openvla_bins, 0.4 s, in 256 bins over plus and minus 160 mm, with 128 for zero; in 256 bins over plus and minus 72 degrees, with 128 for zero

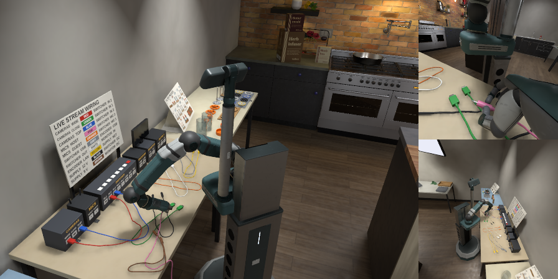R -228 355 1709, 4 49 87, 98 13 -12, 1, tips 18 34 107, 20 55 109, 6 45 63. Base. Camera 2043, 3 -88 -48

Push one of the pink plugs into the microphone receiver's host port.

116 73 148 143 152 162 0 128 130 127 128 127 128 128 128 128 128 128 128
